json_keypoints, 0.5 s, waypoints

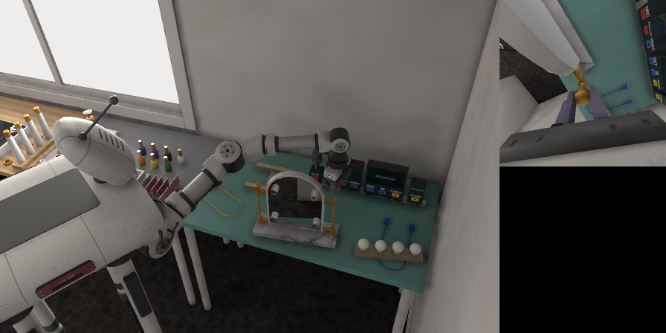R 877 -160 268, 0 1 -100, 94 33 1, 25. Base. Camera 17 -985 1415, 40 64 -66, 81 -58 -8
{"arm": {"points": [876.3, -161.2, 387.7, 855.6, -167.0, 267.5, 898.0, -152.3, 267.9]}, "base": [0.0, 0.0, 0.000]}

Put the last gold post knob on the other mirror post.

{"arm": {"points": [875.3, -158.6, 361.4, 857.1, -164.2, 241.4, 892.5, -151.9, 241.3]}}
